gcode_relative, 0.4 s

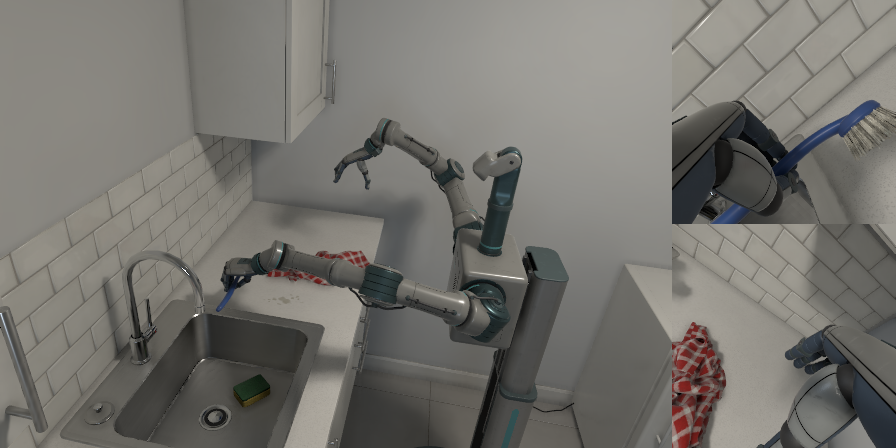R 488 -299 1235, 0 0 -100, 98 -18 0, 93, tips 15 -10 122, 21 103 119, 4 105 123, -13 105 119, -28 101 98. L 785 74 1014, 32 -5 -95, -94 11 -32, 0, tips 16 -41 120, 20 -54 120, 4 -48 121, -13 -51 118, -27 -52 106. Camera 317 1232 1881, 12 -88 -47, -98 -17 5

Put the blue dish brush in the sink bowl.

T2 G91 G1 X3.4 Y94.7 Z-2.8 A0.3 B2.7 C-0.5 S0.0
T2 M100 (thumb) -0.2 0.1 1.0
